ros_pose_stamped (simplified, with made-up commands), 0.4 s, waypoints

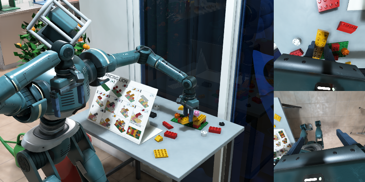R 279 -198 436, 0 0 -100, 1 -100 0, 110. L 392 547 74, 0 0 -100, -91 41 0, 30. Base. Camera 1107 -982 988, -52 75 -41, 83 55 -3
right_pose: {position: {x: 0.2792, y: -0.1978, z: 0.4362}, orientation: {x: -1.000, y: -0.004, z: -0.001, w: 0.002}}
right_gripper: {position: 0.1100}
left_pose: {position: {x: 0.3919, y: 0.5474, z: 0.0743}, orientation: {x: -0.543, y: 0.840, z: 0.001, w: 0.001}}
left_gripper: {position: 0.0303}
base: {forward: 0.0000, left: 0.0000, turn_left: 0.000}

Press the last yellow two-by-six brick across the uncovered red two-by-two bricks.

right_pose: {position: {x: 0.2792, y: -0.1979, z: 0.4362}, orientation: {x: -1.000, y: -0.004, z: -0.002, w: 0.002}}
left_pose: {position: {x: 0.3403, y: 0.6172, z: 0.0757}, orientation: {x: -0.661, y: 0.750, z: 0.001, w: 0.002}}
left_gripper: {position: 0.0000}
base: {forward: 0.0001, left: -0.0001, turn_left: 0.000}
